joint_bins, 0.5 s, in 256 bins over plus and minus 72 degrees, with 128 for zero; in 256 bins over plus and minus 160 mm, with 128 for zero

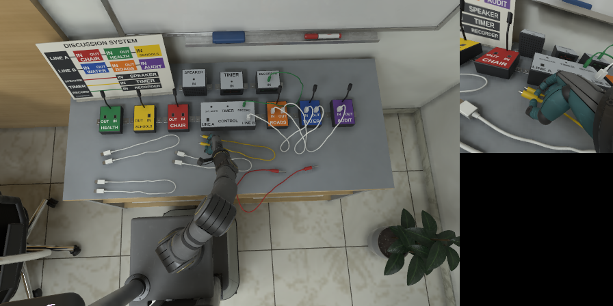R joints 58 31 26 129 103 26 -110, 450 -91 26, 15 49 -86, 96 -28 1, 1, tips 15 29 90, 16 47 91, 6 38 53. Torso joints 473. Base. Camera 117 -148 1280, 23 -3 -97, -4 -100 2

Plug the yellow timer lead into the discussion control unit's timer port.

114 117 137 112 126 80 120 0 128 127 128 128 128 128 128 128 128 128 128 128 128
